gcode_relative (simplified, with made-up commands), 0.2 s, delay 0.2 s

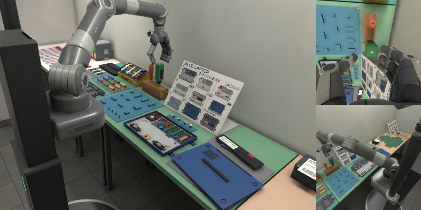R 718 288 255, 7 0 -100, 100 1 7, 62, tips 0 -43 176, 30 42 178, 0 42 178, -30 41 178. Base. Camera -224 -868 737, 56 68 -47, 79 -61 5

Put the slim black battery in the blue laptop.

G91 G1 X-20.2 Y-43.2 Z1.0 A0.0 B0.0 C0.0 S61.5
